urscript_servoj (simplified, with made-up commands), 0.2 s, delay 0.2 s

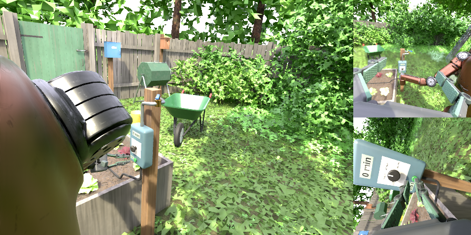R joints 51 1 65 52 67 55 147, 631 -649 681, -1 -96 -26, -55 22 -80, 17. L joints 75 51 -20 82 138 -78 126, 628 65 1278, -17 -97 -16, -96 20 -18, 138. Torso joints 328. Camera -201 -142 1258, 65 -69 -32, -70 -71 8
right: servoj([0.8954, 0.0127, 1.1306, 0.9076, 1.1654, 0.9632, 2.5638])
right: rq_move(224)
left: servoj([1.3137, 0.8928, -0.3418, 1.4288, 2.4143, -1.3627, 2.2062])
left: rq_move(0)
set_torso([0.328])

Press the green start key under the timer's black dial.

right: servoj([0.9254, 0.0904, 1.2696, 0.8893, 1.3202, 0.8473, 2.4004])
right: rq_move(255)
